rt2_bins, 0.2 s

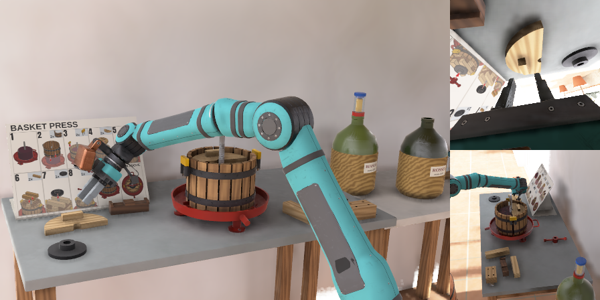R 900 412 80, 3 69 -72, -100 5 0, 40. Base. Camera -639 972 660, 80 -55 -26, -56 -83 4

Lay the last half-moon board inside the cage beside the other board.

0 129 138 113 128 128 129 163 128 128 128
